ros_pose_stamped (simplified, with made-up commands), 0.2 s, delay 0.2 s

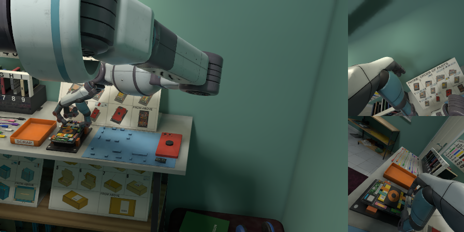R 655 -10 37, 1 0 -100, 19 98 1, 31, tips 24 23 134, 25 93 136, 8 55 81. L 726 -4 509, 0 0 -100, -100 0 0, 119, tips 22 14 152, 30 -130 154, 6 -130 154. Camera -634 -375 707, 91 -1 -42, 2 -100 7
right_pose: {position: {x: 0.6555, y: -0.0096, z: 0.0367}, orientation: {x: 0.095, y: 0.995, z: 0.003, w: 0.004}}
right_gripper: {position: 0.0308}
right_thumb: {thumb_x: 0.0237, thumb_y: 0.0226, thumb_z: 0.1344}
right_index: {index_x: 0.0246, index_y: 0.0930, index_z: 0.1363}
right_middle: {middle_x: 0.0084, middle_y: 0.0547, middle_z: 0.0815}
left_pose: {position: {x: 0.7260, y: -0.0041, z: 0.5086}, orientation: {x: 0.707, y: -0.708, z: 0.000, w: 0.003}}
left_gripper: {position: 0.1190}
left_thumb: {thumb_x: 0.0215, thumb_y: 0.0135, thumb_z: 0.1519}
left_index: {index_x: 0.0299, index_y: -0.1297, index_z: 0.1536}
left_middle: {middle_x: 0.0058, middle_y: -0.1302, middle_z: 0.1545}

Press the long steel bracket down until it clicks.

right_pose: {position: {x: 0.6543, y: -0.0183, z: 0.0439}, orientation: {x: 0.095, y: 0.995, z: 0.003, w: 0.004}}
right_gripper: {position: 0.0303}
right_thumb: {thumb_x: 0.0238, thumb_y: 0.0233, thumb_z: 0.1346}
right_index: {index_x: 0.0247, index_y: 0.0930, index_z: 0.1363}
right_middle: {middle_x: 0.0084, middle_y: 0.0537, middle_z: 0.0885}
left_pose: {position: {x: 0.7260, y: -0.0041, z: 0.5087}, orientation: {x: 0.706, y: -0.708, z: 0.000, w: 0.003}}
